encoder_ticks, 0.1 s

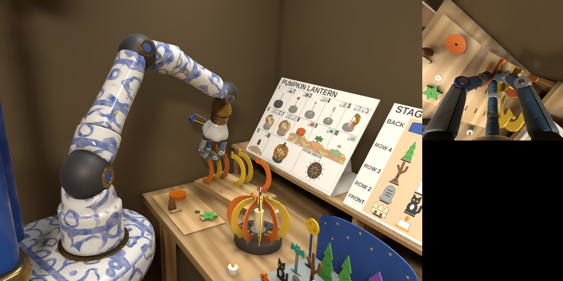R joints -24 40 -34 89 48 63 -17, 588 94 139, 7 34 -94, 98 -19 0, 6, tips 0 -10 147, 10 6 147, -10 6 147. Torso joints 517. Base. Camera -342 -685 616, 73 60 -33, 64 -77 1
1770,2502,1658,3065,2589,2760,1851,6,0,-10,147,10,6,147,-10,6,147,517,0,0,2048

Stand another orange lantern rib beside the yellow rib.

1770,2502,1658,3065,2589,2760,1851,3,0,-11,147,10,6,146,-4,2,147,517,0,0,2048
